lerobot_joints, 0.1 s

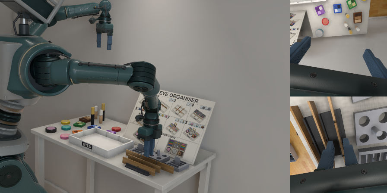R joints 94 43 -125 94 -89 58 -59, 469 -251 58, 0 -1 -100, 95 31 0, 19. L joints 133 37 -117 70 -60 102 -152, 511 283 452, 0 0 -100, 0 100 0, 110. Torso joints 404. Base. Camera -295 -1292 604, 56 80 -23, 83 -56 7
{"right_j1.pos": 94.2, "right_j2.pos": 43.0, "right_j3.pos": -125.0, "right_j4.pos": 93.7, "right_j5.pos": -88.9, "right_j6.pos": 58.3, "right_j7.pos": -58.5, "right_grip.pos": 18, "left_j1.pos": 132.5, "left_j2.pos": 37.5, "left_j3.pos": -117.0, "left_j4.pos": 69.9, "left_j5.pos": -59.7, "left_j6.pos": 102.3, "left_j7.pos": -152.2, "left_grip.pos": 100, "t1.pos": 403.7, "forward.pos": 0.0, "left.pos": 0.0, "turn_left.pos": 0.0}

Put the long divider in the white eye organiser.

{"right_j1.pos": 93.5, "right_j2.pos": 43.3, "right_j3.pos": -124.0, "right_j4.pos": 93.6, "right_j5.pos": -89.6, "right_j6.pos": 58.7, "right_j7.pos": -58.4, "right_grip.pos": 18, "left_j1.pos": 132.4, "left_j2.pos": 37.6, "left_j3.pos": -117.0, "left_j4.pos": 70.1, "left_j5.pos": -59.8, "left_j6.pos": 102.2, "left_j7.pos": -152.1, "left_grip.pos": 100, "t1.pos": 405.2, "forward.pos": 0.0, "left.pos": 0.0, "turn_left.pos": 0.0}
